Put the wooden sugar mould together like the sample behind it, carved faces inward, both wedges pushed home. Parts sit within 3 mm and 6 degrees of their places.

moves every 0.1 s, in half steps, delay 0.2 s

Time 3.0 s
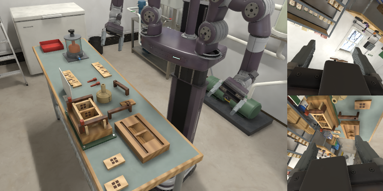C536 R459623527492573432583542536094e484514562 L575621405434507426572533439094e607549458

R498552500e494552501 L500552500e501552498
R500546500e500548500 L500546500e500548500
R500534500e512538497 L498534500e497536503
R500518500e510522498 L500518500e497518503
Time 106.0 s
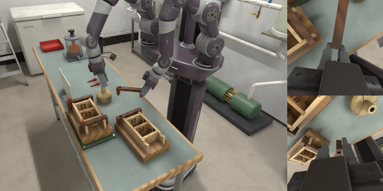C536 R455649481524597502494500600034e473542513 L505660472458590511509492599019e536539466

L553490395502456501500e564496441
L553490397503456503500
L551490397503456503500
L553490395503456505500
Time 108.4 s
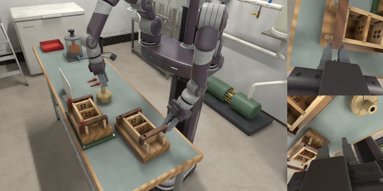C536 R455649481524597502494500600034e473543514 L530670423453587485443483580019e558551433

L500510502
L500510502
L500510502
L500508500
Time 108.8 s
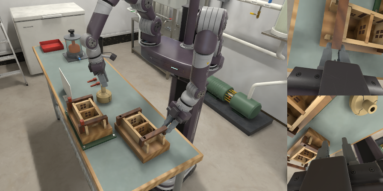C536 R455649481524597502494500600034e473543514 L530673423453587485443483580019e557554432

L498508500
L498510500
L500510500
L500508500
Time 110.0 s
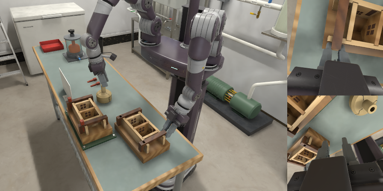C536 R455649481524597502494500600034e473543514 L530679421460588475442497582019e551559434

hold
hold
R499500506498506500506 L500502502500500498515
R497502515494516501500
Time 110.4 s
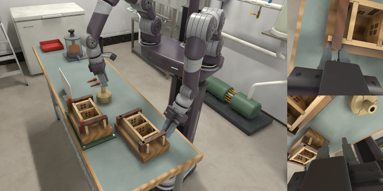C536 R455649481524597502494500600034e473543514 L530679421462588472442500582019e550559434

R494504526490530502500
R492506537488542501500 L503496503
R492508545485550499500 L505486505
R491510547484554500500 L507472504
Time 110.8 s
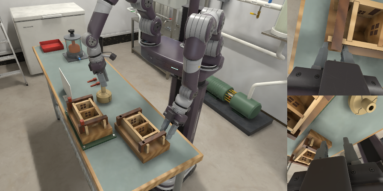C536 R454650484523597493509505599040e472540519 L529679421462588472442501581034e550559435

R489508548483556498500 L519450502502496500500
R487508550484556494500 L536434495502490500500
R488508552484554492500 L561434481500478500500
R490508552483556490500 L581444468500470500500
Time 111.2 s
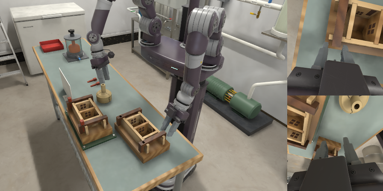C536 R452652494518595473547515587040e471539530 L532672421463589472441501580034e555550438

R489508550483556488500 L592450461502466500500
R487508550483556488500 L595452459502464500500
R488506552484554485500 L589456460500466498500
R487506557486554483500 L578462467498470499500
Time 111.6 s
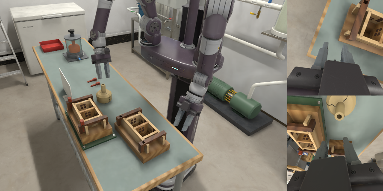C536 R449654505511589455579519559040e469541541 L549660415469589466425500566034e570539442

R485506559486556483500 L558470478498478499500
R485506559488556482500 L537480485498484500500
R484506561492556483500 L520490491
R483506566496556484500
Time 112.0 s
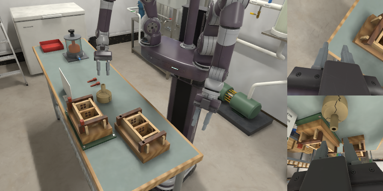C536 R446656516501582443597513521040e467543553 L563653409476588460414500552034e578534445

R481508568501556487500
R482512572504558491500
R480524573505558495500
R482540572505558497500
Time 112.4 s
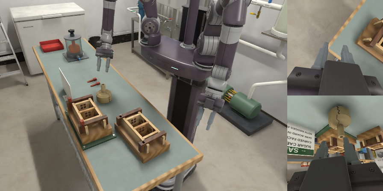C536 R442657530486581443598503480040e468544562 L565652408477588459413500549034e579534445

R482560572503558497500
R482576572501558498500
R484582563500552498500
R488578552500542500500
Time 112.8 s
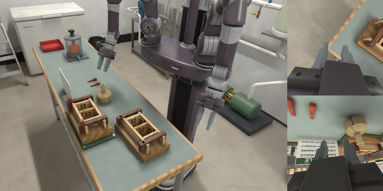C536 R437669547464582456578500437040e468554570 L565652408477588459413500549034e579534445

R492558537500530502500
R495536524500518502500
R498516511500508502500
hold
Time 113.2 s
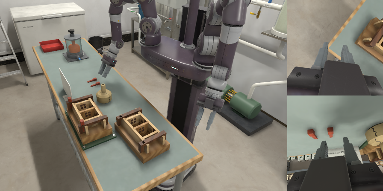C536 R435682555455582464562499421040e467567574 L565652408477588459413500549034e579534445

hold
R500500500
hold
R500502500500502500500 L502498501
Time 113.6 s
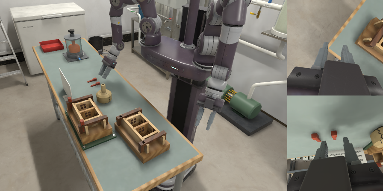C536 R435683556454582465560500420040e467568575 L565652408477588459413500549034e579534445

R495510497500506500500 L510494500500496500500
R490522492502512500500 L523490494500494500500
R483534488502512500500 L545484489500488500500
R478542485500510500500 L564478485500482500500
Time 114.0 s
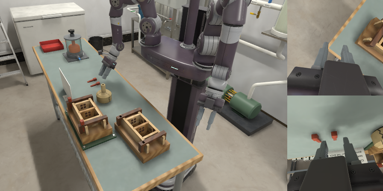C536 R434685556453582467558500418040e466570573 L566652408478588458412500548034e580533446

R480538486500506500500 L574474482500478500500
R486528491 L574472482500478498500
R493512496 L558478486500484498500
R498502500 L537486491500490500500
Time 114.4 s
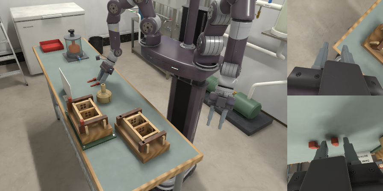C536 R430693553451582470553500415040e462578569 L579647405483588456407500536034e587530450

L517494496
hold
R500500500 L502498500
R500500500500500500460
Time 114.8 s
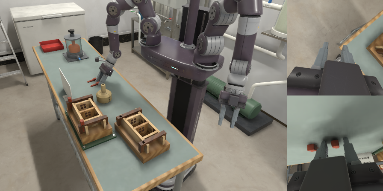C536 R429694552451582470553500415040e462578569 L586645403486588455405500531034e589529451

hold
hold
hold
hold
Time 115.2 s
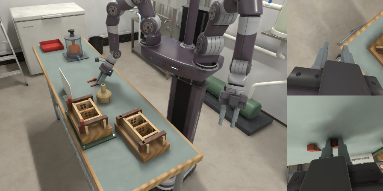C536 R429694552451582470553500415016e462578569 L586645403486588455405500531034e589528451

hold
hold
hold
L498500500
R498500500
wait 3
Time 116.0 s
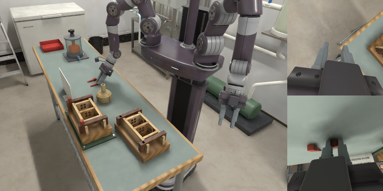C536 R429694552451582470553500415016e462579569 L586645403486588455405500531034e589529451

R500486500
R500468500
R499442494500498500500
R498420484502494501500
R496408466507488502500
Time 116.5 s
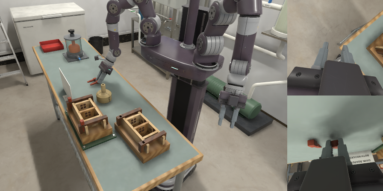C536 R429688552451582470553500415016e464572568 L585645403486588455405500531034e589529451

R492404449509482504500
R491406436509476504500
R494410432511472503500
R502418423514466507500
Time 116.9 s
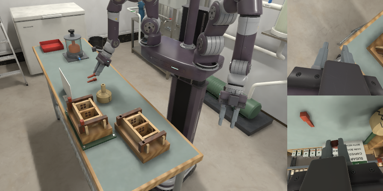C536 R428668543452583470562507422016e471554559 L586645403486588455405500531034e589529451

R511428417518458508500
R522442410521450509500e537454456
R529456409521446509500e531466460
R533470408521444511500e528476462
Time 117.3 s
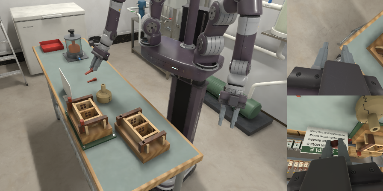C536 R430653526456584469580520444016e481542549 L586645403486588455405500531034e589528450

R538480411521444511500e525486465
R541488414519444512500e524494470
R541492416519442512500e522500472
R544498419519442512500e518504471
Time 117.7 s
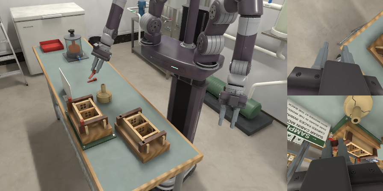C536 R437648507462586466592534483016e488538542 L586645403486588455405500531034e589528450

R544500419517442512500e512504466
R544500419515442513500
R544500419515442513500
R544502419515442513500
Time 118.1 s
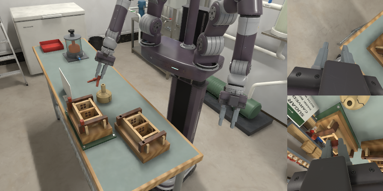C536 R447648488469588464585543530016e492540536 L586645403486588455405500531034e589529451

R546502417514442515500
R547500415512442518500
R548500410511444520500
R549498404508448523500
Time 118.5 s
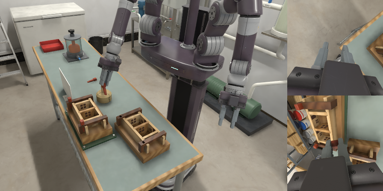C536 R455648473473589462564546562016e493541527 L586645403486588455405500531034e589529451

R550498401505452528500
R552498399503456530500
R552496399502460533500
R550496400504462532500
